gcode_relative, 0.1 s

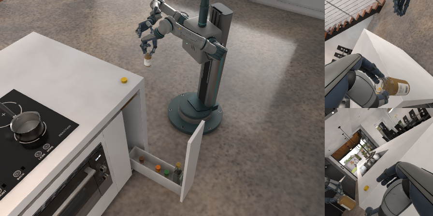R 479 -42 1038, 30 94 -14, 95 -31 -1, 62, tips 15 9 122, 22 85 123, 4 86 123, -12 86 119, -28 88 105. L 577 194 1066, 27 16 -95, -51 86 0, 27, tips 15 -25 121, 24 -67 123, 6 -66 123, -8 -28 65, -17 -31 56. Camera 1124 1374 2006, -32 -59 -74, -88 48 1

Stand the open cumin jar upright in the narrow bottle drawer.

T1 G91 G1 X0.0 Y0.0 Z0.0 A0.0 B0.0 C0.0 S62.4
T2 G91 G1 X11.1 Y20.5 Z0.3 A0.1 B0.0 C1.0 S11.8
